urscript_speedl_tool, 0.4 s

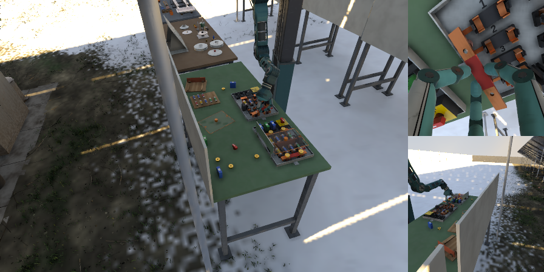R 294 977 1241, 0 100 0, 71 0 70, 22, tips 0 -18 150, 20 12 152, -15 9 151. Base. Camera 1890, -6 69 72, 100 9 0

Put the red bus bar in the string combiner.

speedl(in_tool([0.008, 0.000, -0.021, 0.00, 0.00, 0.05]), a=5)
rq_move(232)
set_thumb([0.000, 0.003, 0.000])
set_index([0.000, 0.000, 0.000])
set_middle([-0.001, -0.002, -0.002])
set_base([0.000, 0.000, 0.000])
